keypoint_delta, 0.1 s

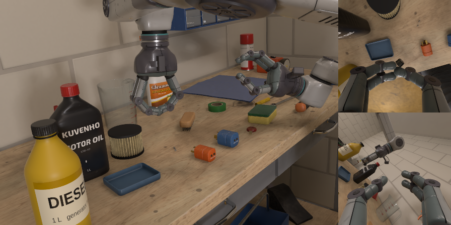R 171 199 909, -87 -42 -25, 22 -80 56, 29, tips 0 -24 145, 12 23 147, -12 23 146. L -48 253 755, -6 100 -7, 93 8 35, 0, tips 0 7 129, 12 -5 130, -12 -4 129. Camera 1298, -3 31 95, 100 9 0

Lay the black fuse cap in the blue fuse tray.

R499500500501497502499504497t500499500i500500500m500500500 L455527476508500510508502510t500499499i500502499m500500500
